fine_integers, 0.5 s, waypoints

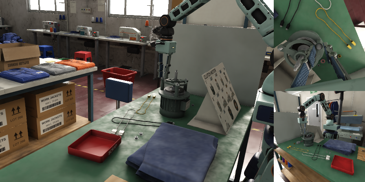R 582 -110 212, 0 0 -100, 95 -30 0, 28. Base. Camera 63 1067 520, 48 -82 -31, -86 -51 5
58164,-10972,21162,25351,18502,41,2816,0,0,0

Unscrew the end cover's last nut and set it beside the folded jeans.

58170,-10979,21100,31298,2295,46,2818,-2,19,1
